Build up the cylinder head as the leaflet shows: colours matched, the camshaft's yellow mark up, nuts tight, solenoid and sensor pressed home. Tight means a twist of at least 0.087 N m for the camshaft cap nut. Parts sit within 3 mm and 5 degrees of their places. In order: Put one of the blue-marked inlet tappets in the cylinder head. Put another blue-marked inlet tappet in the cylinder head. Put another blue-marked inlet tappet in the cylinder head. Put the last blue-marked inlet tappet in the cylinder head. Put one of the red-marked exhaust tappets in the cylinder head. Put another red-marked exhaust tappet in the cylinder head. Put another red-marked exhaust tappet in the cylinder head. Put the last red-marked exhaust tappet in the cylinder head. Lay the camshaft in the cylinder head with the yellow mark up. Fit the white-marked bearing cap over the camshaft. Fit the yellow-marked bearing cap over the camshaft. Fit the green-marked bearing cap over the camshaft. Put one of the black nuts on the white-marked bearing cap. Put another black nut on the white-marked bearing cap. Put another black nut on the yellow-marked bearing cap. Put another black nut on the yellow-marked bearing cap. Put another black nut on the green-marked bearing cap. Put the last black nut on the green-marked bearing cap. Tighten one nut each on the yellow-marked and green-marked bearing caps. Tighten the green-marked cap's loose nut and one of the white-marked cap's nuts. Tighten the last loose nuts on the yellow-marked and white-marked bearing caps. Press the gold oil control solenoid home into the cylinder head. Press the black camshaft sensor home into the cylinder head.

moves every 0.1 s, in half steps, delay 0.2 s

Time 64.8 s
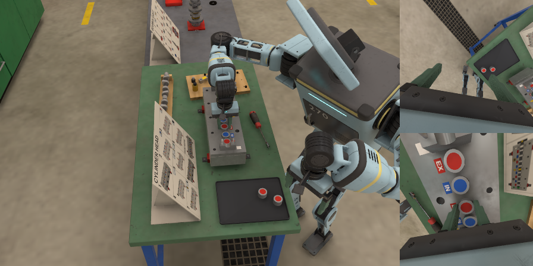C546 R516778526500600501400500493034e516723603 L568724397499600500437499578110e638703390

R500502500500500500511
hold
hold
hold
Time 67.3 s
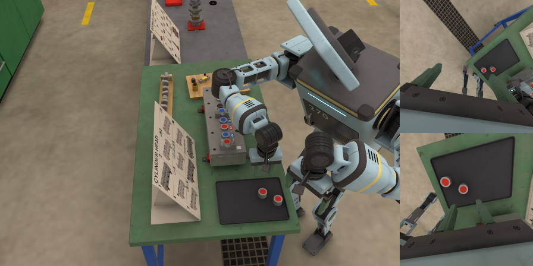C546 R550775456499600502400500493045e516719524 L568724397500600500437499578110e637703390

R499544498
R500526500
R498514501
hold
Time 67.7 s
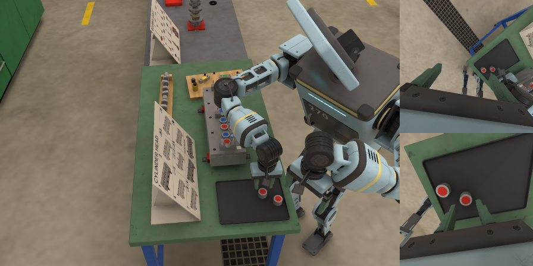C546 R551790454499600501400499493045e517727522 L568724397499600500437499578110e637703390

R500502500
hold
hold
hold
hold
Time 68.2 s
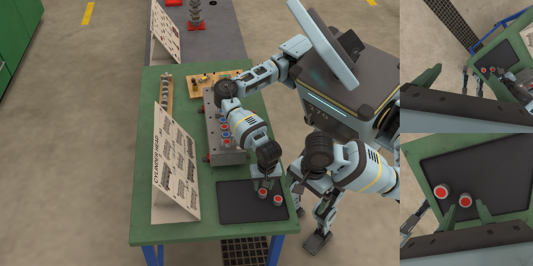C546 R551791454499600501400499493045e517728522 L568724397499600500437499578110e637703390

R501514502
R502528503
R502534503
R503528501
R502522499
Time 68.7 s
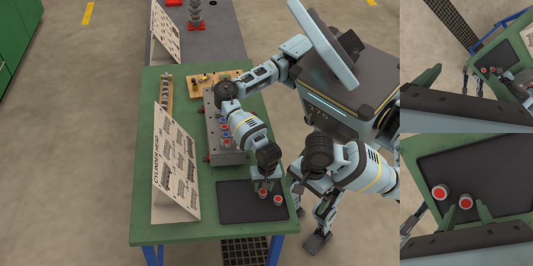C546 R551795454499600501400499493045e517730522 L568724397499600500437499578110e638703390

R500514500
hold
hold
R500500500
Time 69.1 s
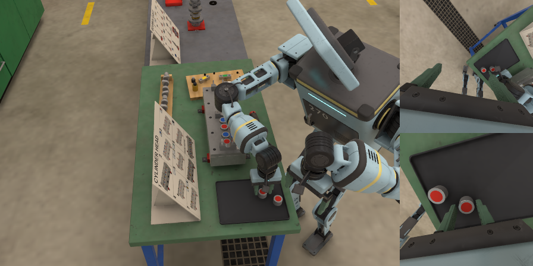C546 R551799454499600501400499493045e518732522 L568724397499600500437499578110e638703390

hold
R500500500500500500460
R500500500500500500460
R500500500500500500462
hold
R500498500
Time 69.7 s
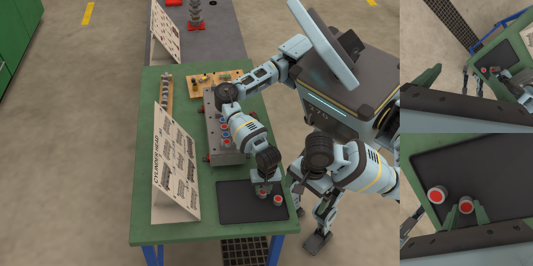C546 R551799454499600501400499493034e518733522 L568724397499600500437499578110e638703390

R500482500
R500460500
R500430500
R498406504
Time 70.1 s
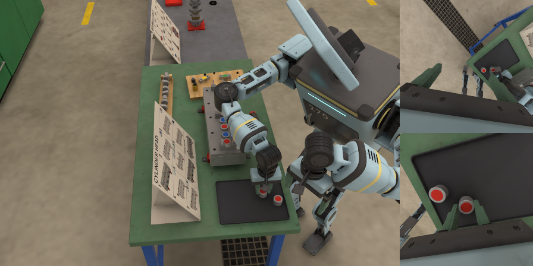C546 R551797454499600501400499494034e518732522 L568724397499600500437499578110e637703390

R494388513e489434517
R489380527
R483388550
R477404573
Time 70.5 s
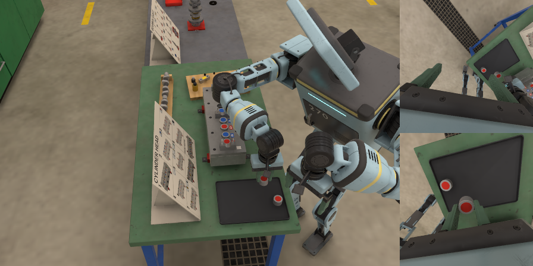C546 R550776456499600500400499493034e516722524 L568724397499600500437499578110e638703390

R467428594
R461454610
R458476620
R459492622e483500632
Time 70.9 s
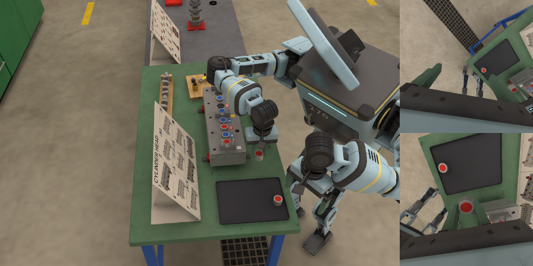C546 R546759470499600500400499493034e511711538 L568724397499600501437499578110e638703390

R458500624502502499500
R458500624
R456500625
R458502624
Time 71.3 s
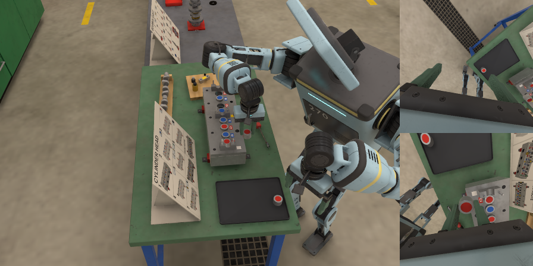C546 R537755496499600500400499494034e507711565 L568724397499600500437499578110e638703390

R460502623
R458500624
R457500623
R457502623501500502500
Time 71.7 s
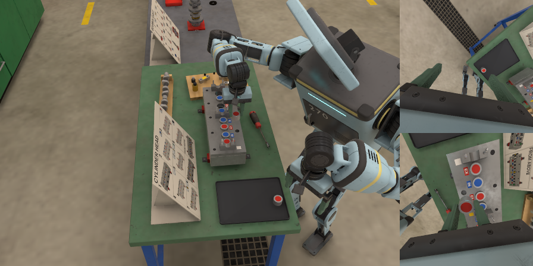C546 R527755525499600500400499494034e513716596 L568724397499600500437499578110e638703390

R460502616
R463504607
R468516589
R477532566e553514544
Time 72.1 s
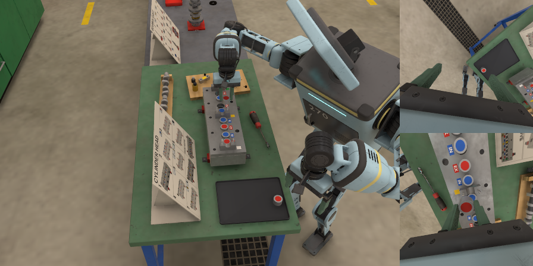C546 R518756551499600500400499494034e530720622 L568724398499600500437499578110e638703390

R486550536e534514525
R494558513e518510512
R499548503
R500530500
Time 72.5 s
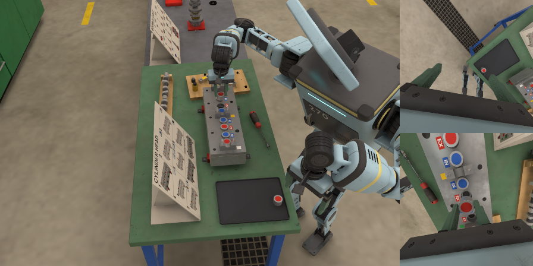C546 R514762562500600500400500494034e542722632 L568724397499600500437499578110e637703390

R500516500
R500508500
hold
hold
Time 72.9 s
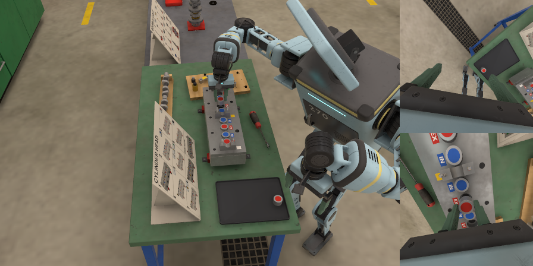C546 R514770563499600500400499494034e544723633 L568724397499600500437499578110e637703390

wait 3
R502508499
R502516499500498500500
R502516499
R501512502
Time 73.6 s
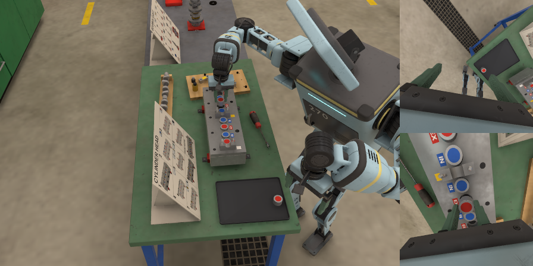C546 R514771563499600500400499494034e544723633 L568724397499600500437499578110e637703390

R501510502
R500510500
R500512500
R500516500
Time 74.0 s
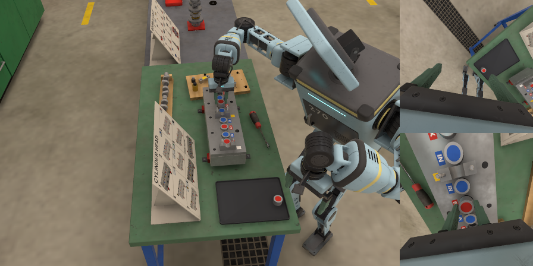C546 R514774563499600500400499493034e544723633 L568724397499600500437499578110e637703390

R500516500
R500514500
R500508500
R500506500
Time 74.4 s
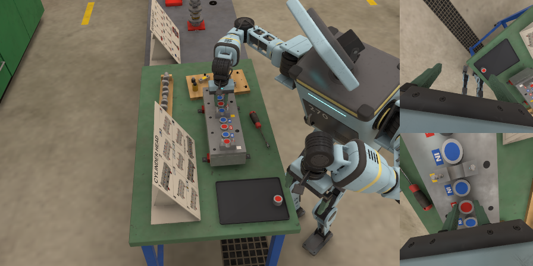C546 R514777563499600500400499493034e544723633 L568724397499600500437499578110e637703390

hold
hold
R500502500500500500511
hold
hold
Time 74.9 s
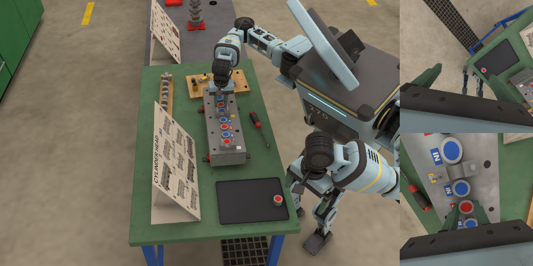C546 R514778563499600500400499493034e544723633 L568724397499600500437499578110e637703390

hold
R500490500
R500472500
R502448499
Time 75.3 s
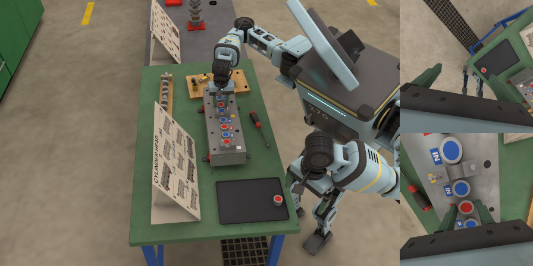C546 R514779563499600500400499493045e544723633 L568724397499600500437499578110e637703390

R502424496
R508422480
R519436453
R533460423
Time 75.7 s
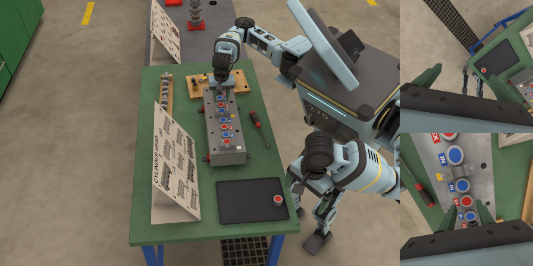C546 R515768562499600500400499493045e544722633 L568724397499600500437499578110e637703390

R544482396501500497500
R552494381e404480400 Le501500502
R556500378e409476385
R557500377e418474370
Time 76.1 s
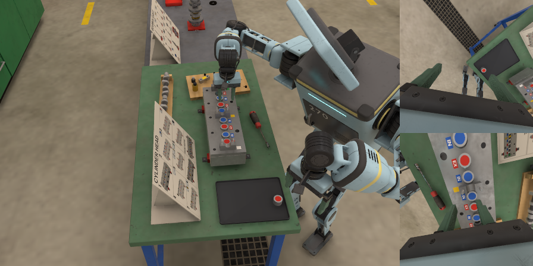C546 R521759547499600501400499493045e530720622 L568724398499600500437499578110e637703390

R554502380e431478361
R553500378e445480354
R555502377e459484349
R554502380e477482351
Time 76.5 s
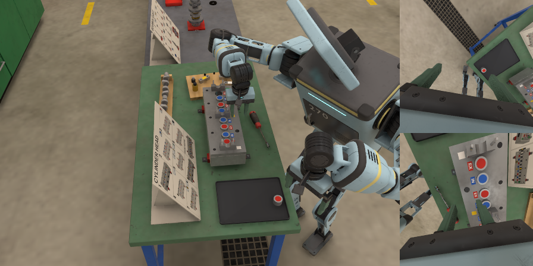C546 R532758522499600501400499493045e512715594 L568724397499600500437499578110e637704390

R556500378
R554500380
R553506378
R551514379
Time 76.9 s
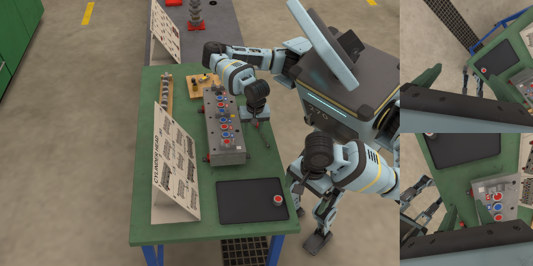C546 R544758495499600501400499493045e507711561 L568724397499600500437499578110e637704390

R550524380e539500378
R547538384e544510389
R546554392
R539576407
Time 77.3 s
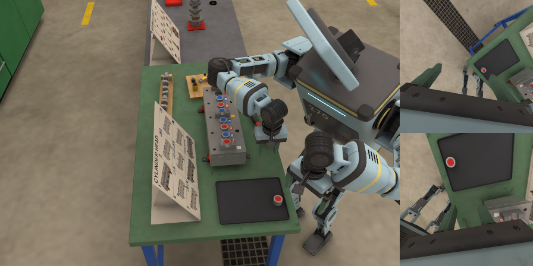C546 R556761469499600501400500493045e513711532 L568724397500600500437499578110e637704390

R529586428
R518590452
R508580473
R501566487
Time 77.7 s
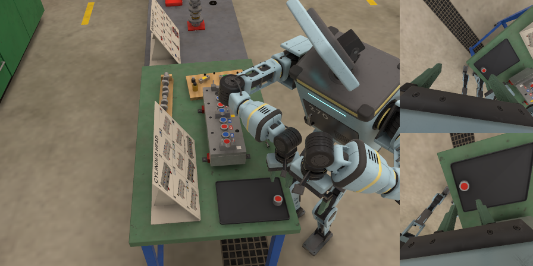C546 R564773451500600501400500493045e523719513 L568724397499600500437499578110e637704390

R499546496
R497526499
R497512499
R498506501
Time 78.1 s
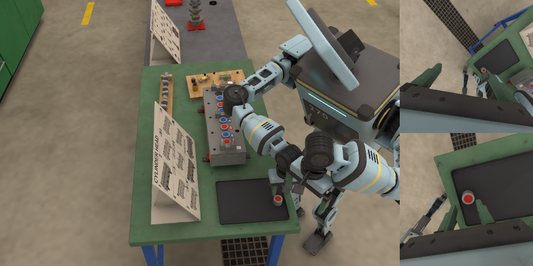C546 R566790446500600501400500493045e526727510 L568724397499600500437499578110e637704390

R500502500
hold
R500500500
hold
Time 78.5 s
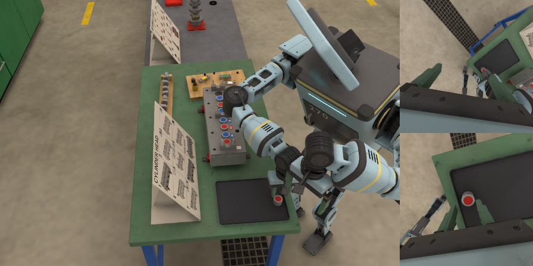C546 R566791446500600500400500493045e526728510 L568724397499600500437499578110e637704390

hold
R497514499
R493528500
R493536500
R494532499
R499522498
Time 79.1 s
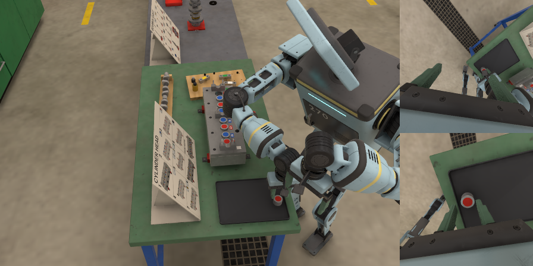C546 R566794446500600501400500493045e526729510 L568724397499600500437499578110e637704390

R500514500
hold
hold
hold
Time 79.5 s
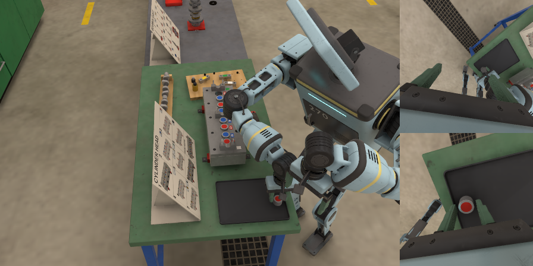C546 R565799445500600501400500493045e526732510 L568724397499600500437499578110e637704390

R500500500500500500460
R500500500500500500460
R500500500500500500462
hold
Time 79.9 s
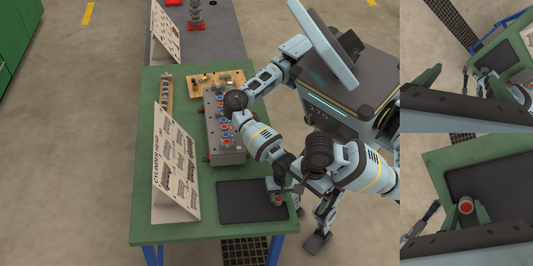C546 R565800445500600501400500493038e526732510 L568724397499600500437499578110e637704390

R500490500
R500472500
R498444501
R499416503
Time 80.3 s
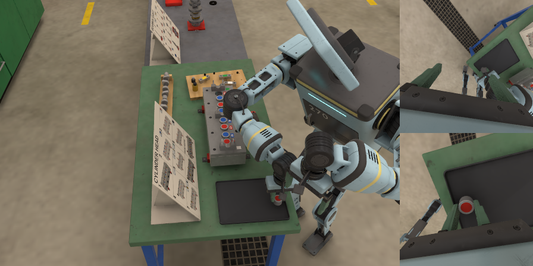C546 R565798445500600501400500493033e526732510 L568724397499600500437499578110e637704390

R493394512e487436513
R487384528
R478388551
R468402574
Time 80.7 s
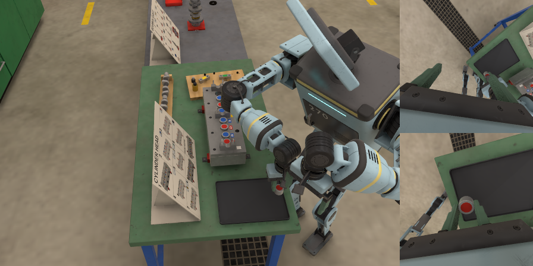C546 R564779447500600500400500493033e524722512 L568724397499600500437499578110e637704390

R457424591
R450444605
R447464615
R446480618
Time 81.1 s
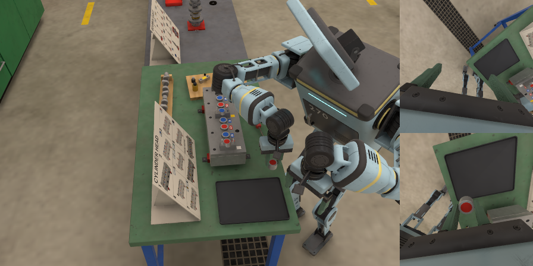C546 R557760464499600500400499493033e516711525 L568724397499600501437499578110e637704390

R446490620e473498632
R446496620
R446500620
R446502620
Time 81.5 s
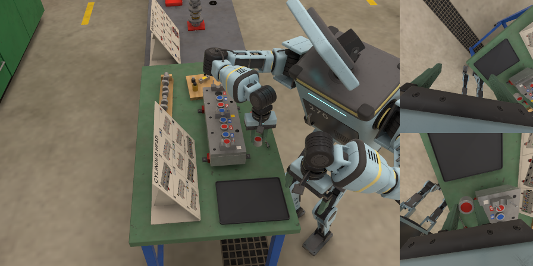C546 R547756486499600500400499493033e508710551 L568724397499600500437499578110e637704390

R446500620
R447500622
R450502623
R451502624
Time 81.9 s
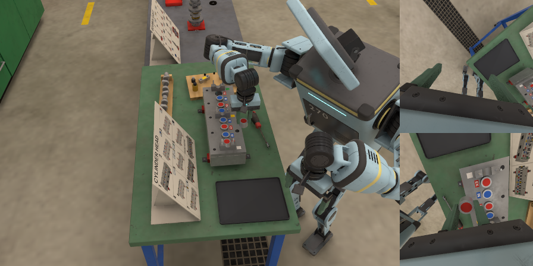C546 R534756515500600500400499493033e509713583 L568724397499600500437499578110e637704390

R454500622
R455500624
R460500628
R466500629501500502500e602520595
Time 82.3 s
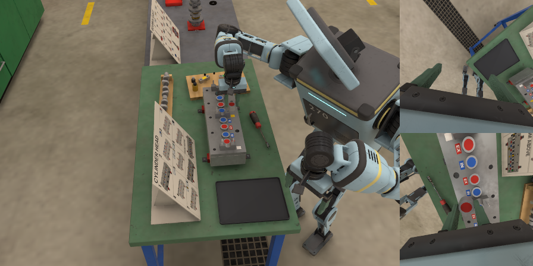C546 R525756537500600500400500493033e522718612 L568724397499600500437499578110e637703390

R468500625e599526576
R470500621
R476508608e586510546
R481524587e574498535
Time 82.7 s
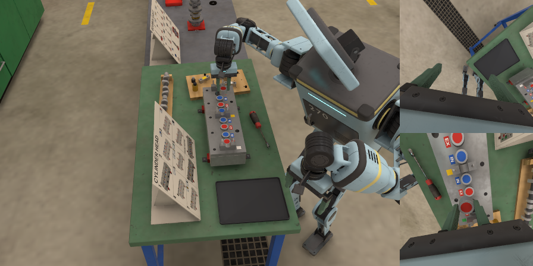C546 R516756568500600500400500493033e544723633 L568724397499600500437499578110e637704390

R487540557
R493554529
R497554509
R500542500501500502500
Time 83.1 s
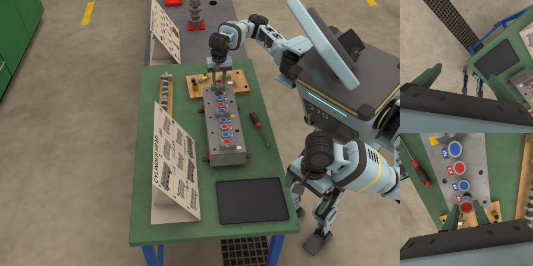C546 R513762584500600500400500493033e560724641 L568724397499600500437499578110e637704390

R502524499
R500510500
R500504500
hold
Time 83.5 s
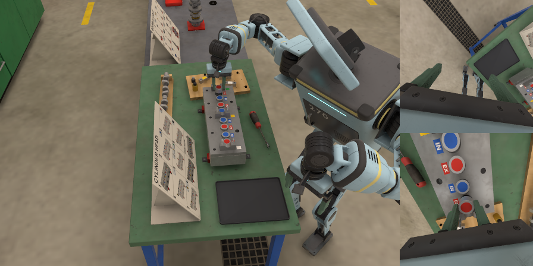C546 R513770584499600501400499493033e562723642 L568724397499600500437499578110e637704390

hold
hold
R500500500
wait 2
R499508503
R500516507
R502516506e506508501
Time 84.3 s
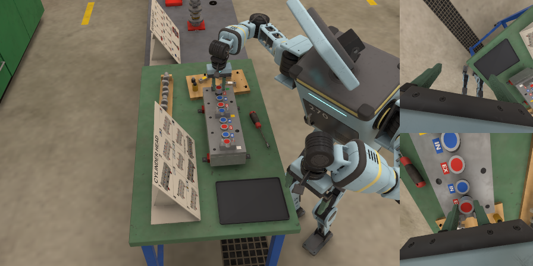C546 R513770584499600501400499493033e563723642 L568724397499600500437499578110e637704390

R502512503500502500500
R500510500
R500510500
R500512500
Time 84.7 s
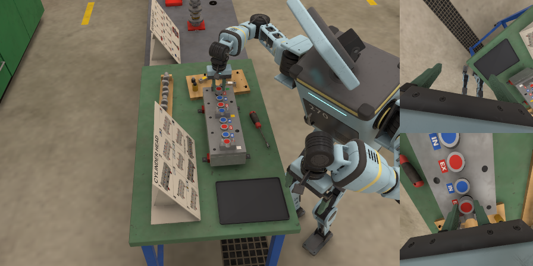C546 R513773585500600500400500493033e564724643 L568724397499600500437499578110e637703390

R500516500
R500516500
R500514500
R500508500
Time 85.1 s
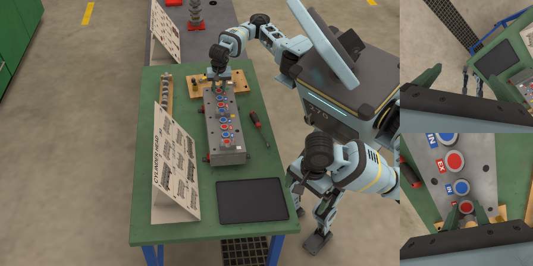C546 R513776585500600501400500494033e564724643 L568724397499600500437499578110e637703390

R500504500
R500502500
hold
hold
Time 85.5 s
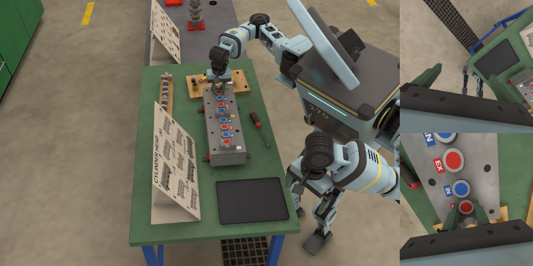C546 R513778585500600500400500494033e564723643 L568724397499600500437499578110e637703390

R500484500
R500464500
R500436500e497506499
R500414500
R499406498
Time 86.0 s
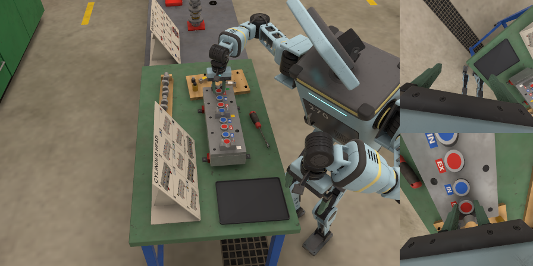C546 R513775585499600500400500494033e564723643 L568724397499600500437499578110e637703390

R499410498e485470496
R499426498e487464494
R500442500e489470495
R500460500e493482497
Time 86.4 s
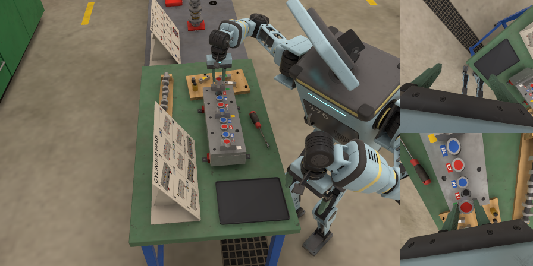C546 R513759585499600500400499494033e561721642 L568724397499600500437499578110e637704390

R500476500e496488498
Re499492498
hold
hold
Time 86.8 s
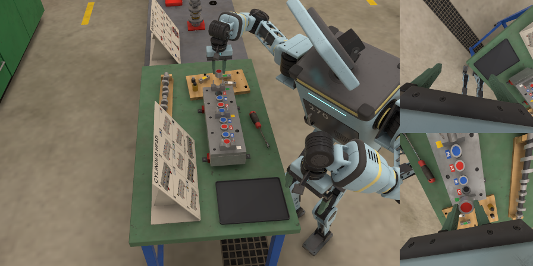C546 R513747585499600501400500494033e560717641 L568724397499600500437499578110e637704390

hold
R498496501
R500484500
R500468500499500498500
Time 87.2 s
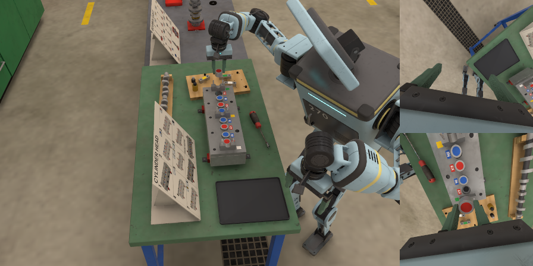C546 R513747585500600501400500494033e560716641 L568724397499600500437499578110e637704390

R502460499e488486493
R502468499
R502484499
hold
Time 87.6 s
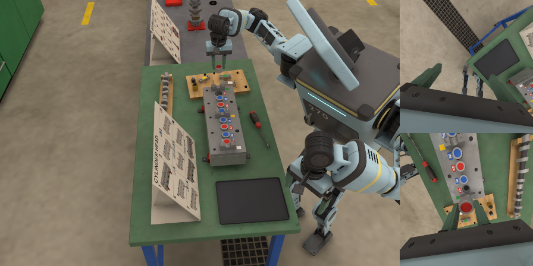C546 R513741585500600500400500494033e558715640 L568724397499600500437499578110e637704390

hold
R483506499500500500512e496490498
R464512500e487482492
R438520501e477478487
